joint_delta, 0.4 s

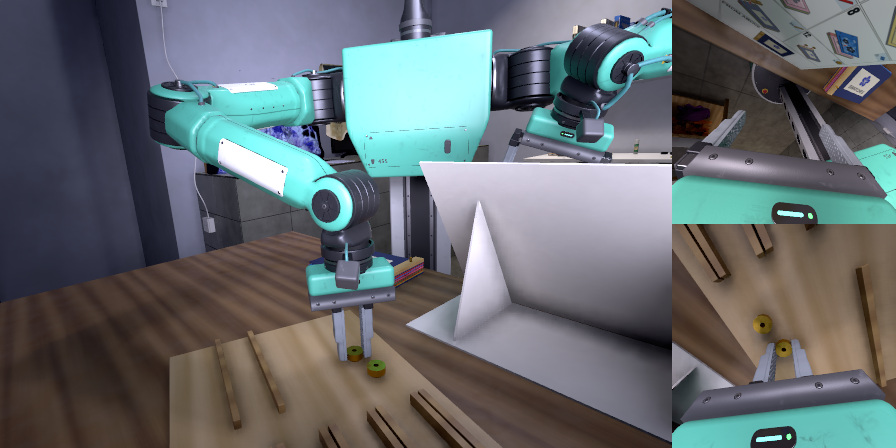R joints 85 22 -108 91 -95 69 47, 585 -61 25, 0 1 -100, 40 -92 -1, 23. L joints 100 63 -104 132 117 -81 49, 343 218 206, -40 -23 -89, -20 -92 33, 110. Torso joints 596. Base. Camera 1034 52 312, -94 -27 -23, -26 96 -7

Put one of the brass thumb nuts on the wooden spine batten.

R505501502504504505501477 B500500500
